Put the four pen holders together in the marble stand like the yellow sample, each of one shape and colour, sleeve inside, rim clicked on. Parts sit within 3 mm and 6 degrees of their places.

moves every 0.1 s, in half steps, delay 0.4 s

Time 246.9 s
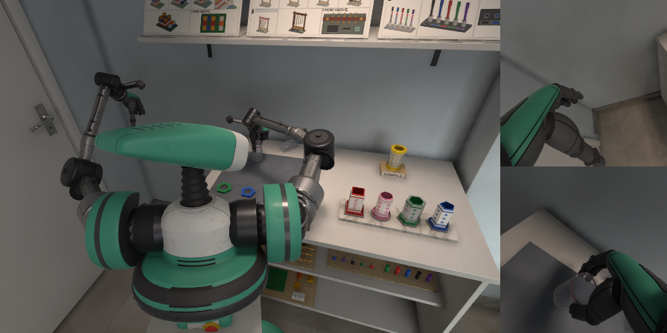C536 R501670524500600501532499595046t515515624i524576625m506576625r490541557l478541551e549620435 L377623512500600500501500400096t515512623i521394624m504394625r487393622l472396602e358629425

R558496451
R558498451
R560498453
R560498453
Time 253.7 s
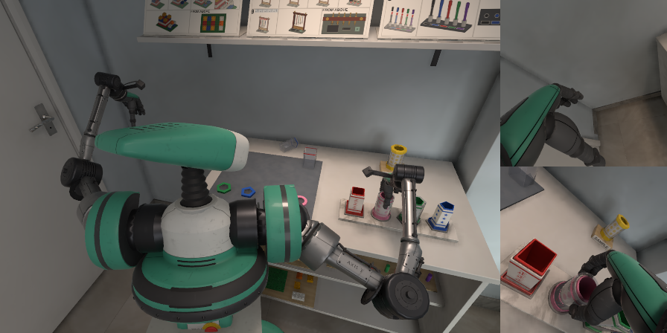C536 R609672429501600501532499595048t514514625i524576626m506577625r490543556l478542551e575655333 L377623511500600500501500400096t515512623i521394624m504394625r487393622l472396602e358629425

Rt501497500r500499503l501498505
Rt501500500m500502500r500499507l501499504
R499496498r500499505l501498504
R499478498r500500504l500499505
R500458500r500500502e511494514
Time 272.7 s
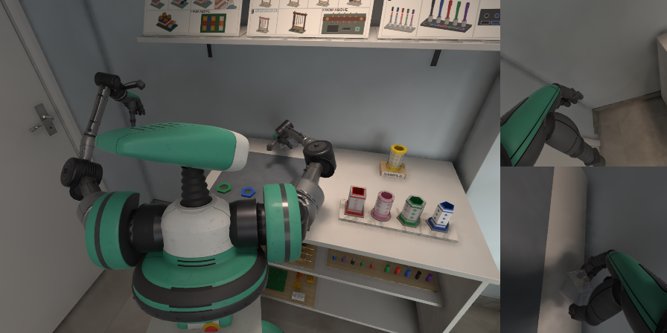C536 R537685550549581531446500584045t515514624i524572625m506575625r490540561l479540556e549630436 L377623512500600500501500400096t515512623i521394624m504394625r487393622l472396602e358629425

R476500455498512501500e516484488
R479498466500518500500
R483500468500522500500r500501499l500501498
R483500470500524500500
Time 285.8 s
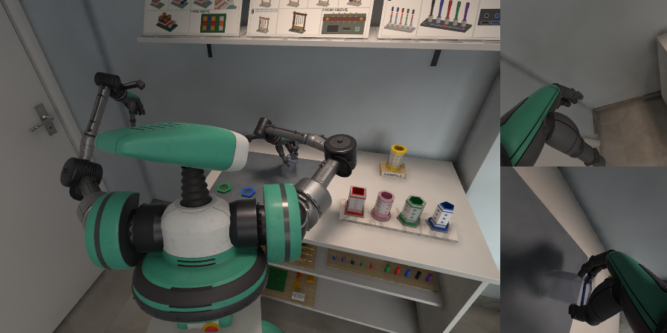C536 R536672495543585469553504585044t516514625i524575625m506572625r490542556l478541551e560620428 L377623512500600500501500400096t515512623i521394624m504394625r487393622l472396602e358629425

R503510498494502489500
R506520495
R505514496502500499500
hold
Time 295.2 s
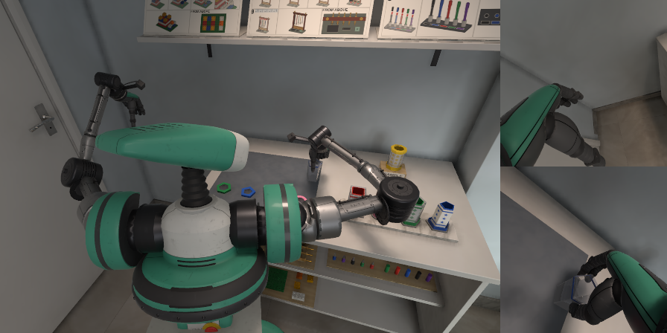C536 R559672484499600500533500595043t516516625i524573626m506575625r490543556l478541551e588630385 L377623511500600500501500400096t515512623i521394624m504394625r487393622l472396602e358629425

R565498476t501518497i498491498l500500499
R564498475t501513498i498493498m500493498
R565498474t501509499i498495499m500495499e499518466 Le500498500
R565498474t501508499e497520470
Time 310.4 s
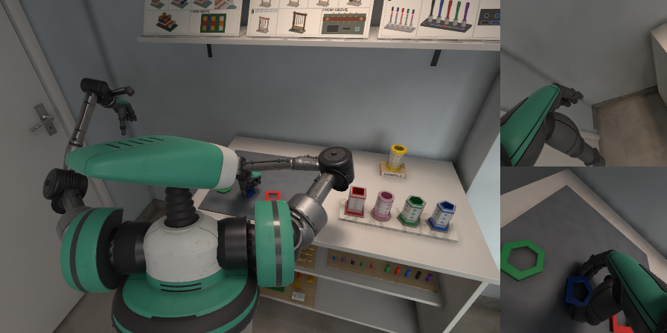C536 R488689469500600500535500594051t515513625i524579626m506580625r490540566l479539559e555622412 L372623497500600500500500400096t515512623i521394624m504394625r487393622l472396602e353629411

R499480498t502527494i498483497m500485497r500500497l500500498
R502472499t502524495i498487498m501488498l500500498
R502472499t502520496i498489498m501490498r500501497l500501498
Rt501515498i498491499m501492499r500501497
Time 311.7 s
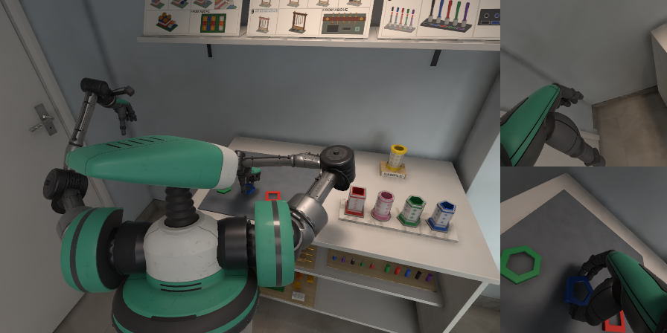C536 R488684469500600500535500594049t514514624i524577625m506579625r490542556l478541551e556620412 L372623497500600500500500400096t515512623i521394624m504394625r487393622l472396602e353629411

R573492507t502520496i498489498m501490498
R578496503t502519497m501491498
R578498503t501518497i498490498
R578498503t501517497m501492498
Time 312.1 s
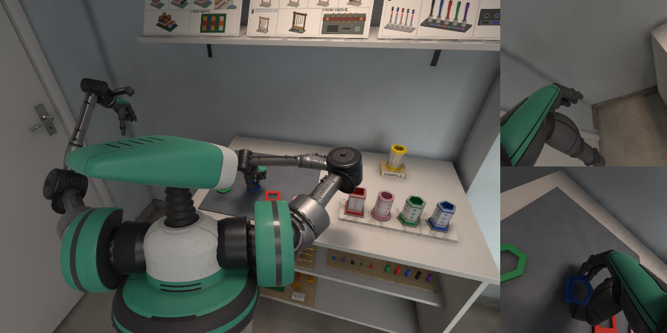C536 R495683470500600500535500594047t515515624i525577625m505579625r490543556l478542551e561620407 L372623497500600500500500400096t515512623i521394624m504394625r487393622l472396602e353629411

R578498503502498499500i498491499e537508444
R578498503t502518497i498490499m500491498
R578498503t502521497i498489499m500490498
R580500502t502523496i498488498
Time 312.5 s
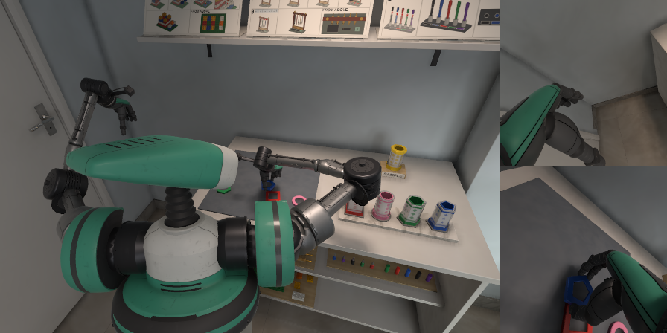C536 R511682471500600500535500594048t515515624i525577625m506579625r490543556l478542551e570622397 L372623497500600500500500400096t515512623i521394624m504394625r487393622l472396602e353629411

R578498503
R577496502t502521496i498489498
R578496503
R580498502500498500500t502520497i498490498m500491498
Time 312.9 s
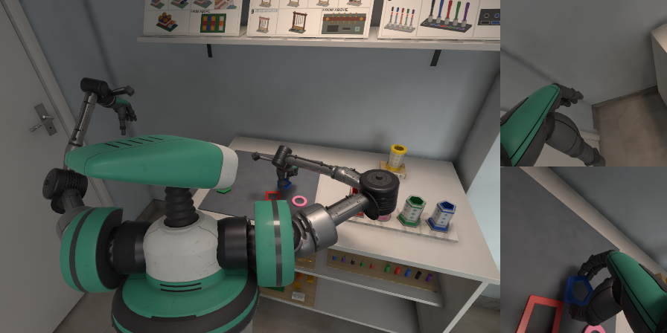C536 R527682471500600500534500594048t515514624i525577626m506579625r490543556l478542551e577625385 L372623497500600500500500400096t515512623i521394624m504394625r487393622l472396602e353629411

R578498503
R577498502
R578498503
R580498502
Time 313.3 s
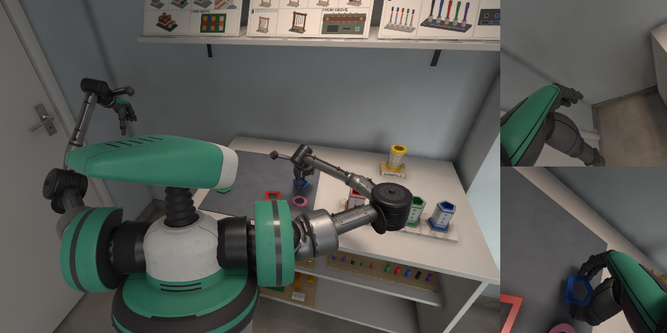C536 R544682472500600500534500594048t515515624i525577625m506579625r490543556l478542551e580628376 L372623497500600500500500400096t515512623i521394624m504394625r487393622l472396602e353629411

R580498502t501521497i498489499m501490498
R578498503
R577498502
R577494499502498499500
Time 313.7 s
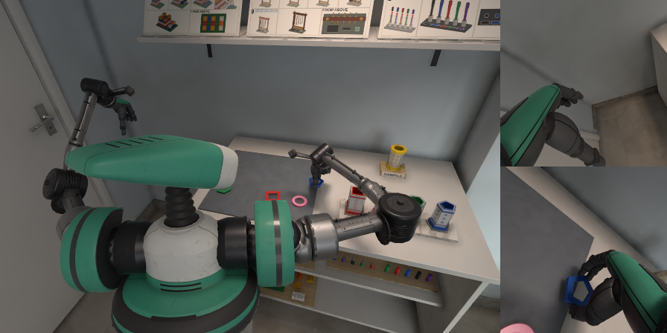C536 R560682472500600500533500594048t515515624i524577625m505579625r490543556l478542551e582630369 L372623497500600500500500400096t515512623i521394624m504394625r487393622l472396602e353629411

R578490496t501519497i498490498m501491498
R577488492t501517497m501492498
R573484487t501516497i498491498
R571478481t501516498
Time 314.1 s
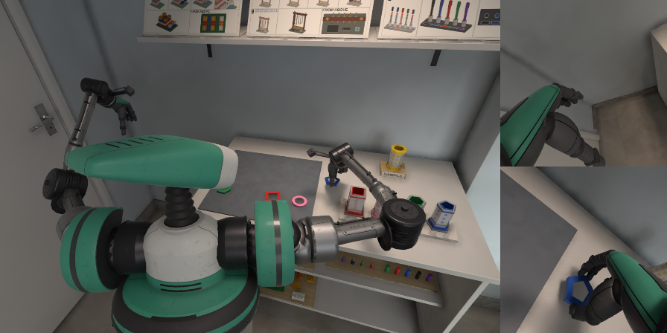C536 R577682472500600500533500594048t515515625i524577626m506579625r490543556l478542551e583631365 L372623497500600500500500400096t515512623i521394624m504394625r487393622l472396602e353629411

R569474475t502520497i498490498
R567470472t502524496i498488498m500490498e502508483
R563468470t502526495m500489497e501508484
R561468468e499508486
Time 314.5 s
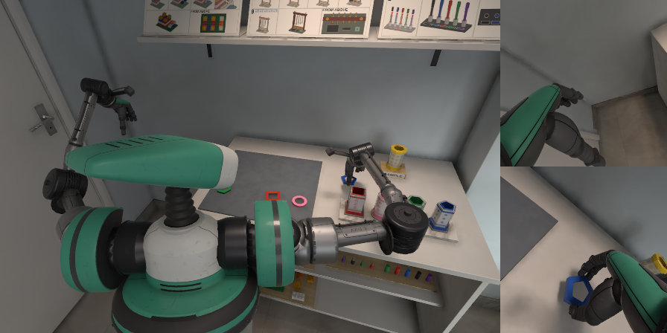C536 R593679470500600500532500595048t515514624i524577625m506579625r490543556l478542551e583632362 L372623497500600500500500400096t515512623i521394624m504394625r487393622l472396602e353629411

R558466468t502524495e499502488
R560468467e498502491
R560468467e498500494
R560468467t502522496m501490498e499500498
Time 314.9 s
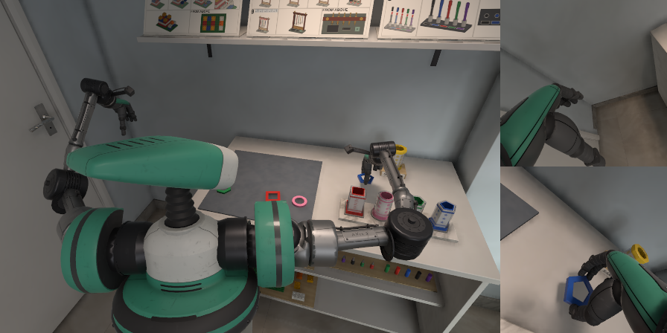C536 R606674464500600500532500595048t515514624i524577625m506578625r490543556l478542551e583633359 L372624497500600500500500400096t515512623i521394624m504394625r487393622l472396602e353629411

R560468467499500498500e498498501
R560470464e498498501
R557474459t501521497i498489499
R552480453t501520497m500491498
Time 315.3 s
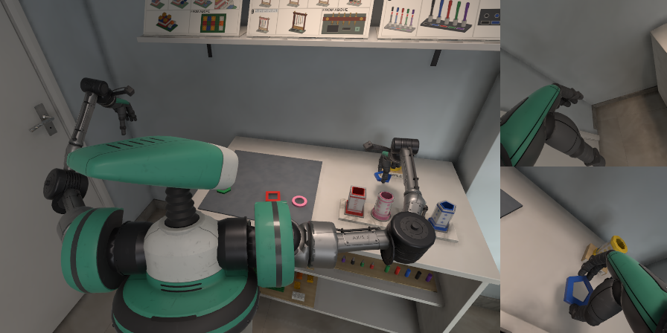C536 R619667457500600501532500595048t515515624i524577625m506578625r490543556l478542551e583633356 L372623497500600500500500400096t515512623i521394624m504394625r487393622l472396602e353629411

R548486448
R545492443t502519497i498490498
R539498440t502518497m501492498
R535502438i499491498
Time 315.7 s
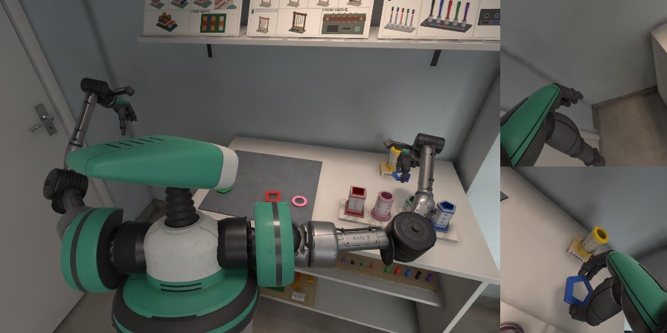C536 R631661449500600500532500595048t515515624i524577625m506579625r490543556l478542551e583633356 L372623497500600500500500400096t515512623i521394624m504394625r487393622l472396602e353629411

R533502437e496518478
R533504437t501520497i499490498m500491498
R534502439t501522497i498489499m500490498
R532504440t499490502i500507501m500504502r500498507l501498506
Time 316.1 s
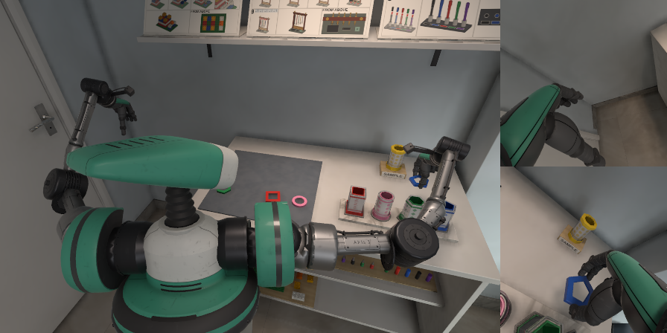C536 R640660437500600500532500595048t515514624i524577626m506579625r490543556l478542551e583634353 L372623497500600500500500400096t515512623i521394624m504394625r487393622l472396602e353629411

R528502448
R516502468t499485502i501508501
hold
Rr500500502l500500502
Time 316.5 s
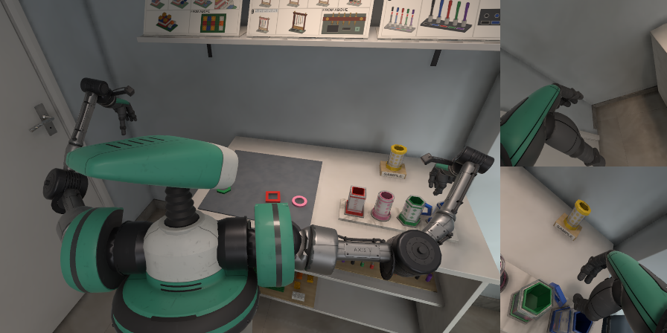C536 R647660424500600500532500595021t516532622i523567624m506570623r490543556l478542551e583638348 L372623497500600500500500400096t515512623i521394624m504394625r487393622l472396602e353629411

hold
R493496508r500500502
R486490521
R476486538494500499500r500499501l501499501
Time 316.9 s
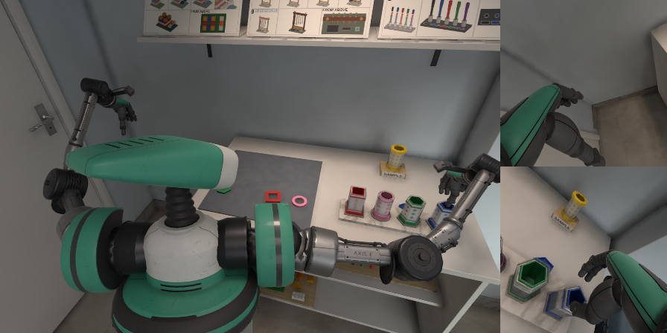C536 R650661417500600500532500595043t515518624i524576625m506576625r490541563l479540557e582639346 L372623497500600500500500400096t515512623i521394624m504394625r487393622l472396602e353629411

R470490550485502497500
R469498554475502494500
R470506550467504493500
R474510548464504492500
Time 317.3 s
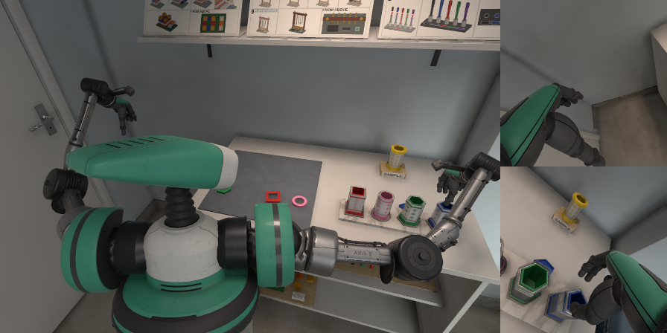C536 R649660419500600500532500595044t515517624i524576625m506576625r490541565l478540559e583638346 L372623497500600500500500400096t515512623i521394624m504394625r487393622l472396602e353629411

R475512547464504492500
R477514545464504492500
R477514543464504492500
R480510536470502493500
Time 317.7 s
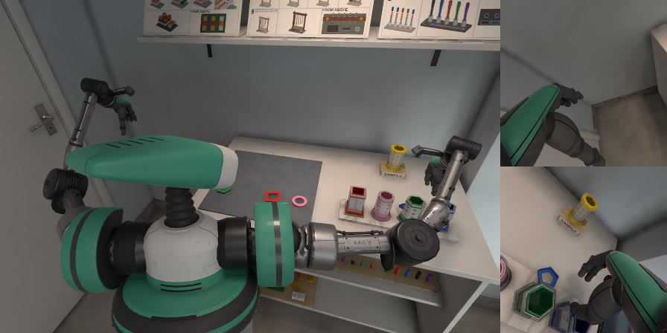C536 R644659429503599484534514593044t515517624i524576625m506576625r490540566l479539560e583633355 L372623497500600500500500400096t515512623i521394624m504394625r487393622l472396602e353629411

R485506527479502496500
R493502513489502496500
R498500504496500498500
R500500500
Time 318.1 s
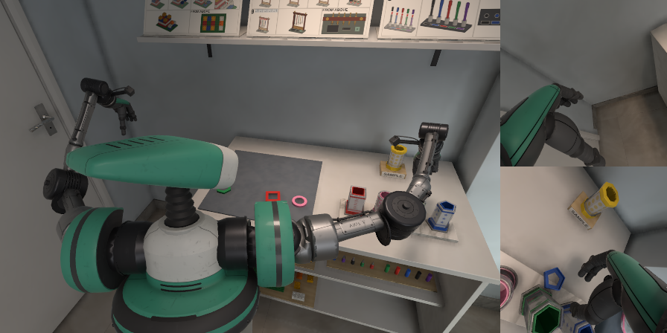C536 R639662437507590458538537585044t515517624i524576625m506576625r490540566l479539560e582627371 L372623497500600500500500400096t515512623i521394624m504394625r487393622l472396602e353629411

hold
hold
hold
Rt501500500i500501500
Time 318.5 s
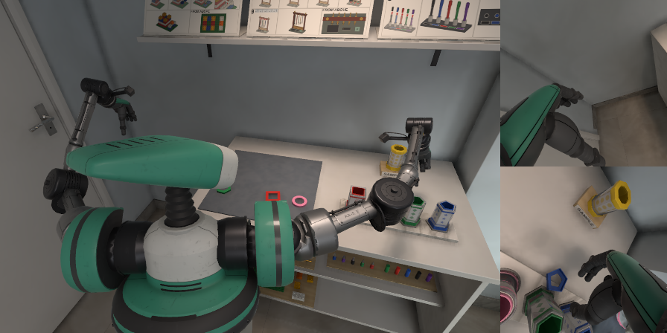C536 R637663441508585449539545580044t515517624i524576625m506576625r490540566l479539560e579625378 L372623497500600500500500400096t515512623i521394624m504394625r487393622l472396602e353629411

Rt518508501i501511500m500506501r500500502
Rt543530492i502533495m500520503r500501521l500499506
Rt552551476i502551484m499554494r496531550l495510532
Rt535565459i502553473m498567478r492584543l486544544
Rt499563456i501535477m498548480r493602510l478575525
Rt487540470r496577482l483573496
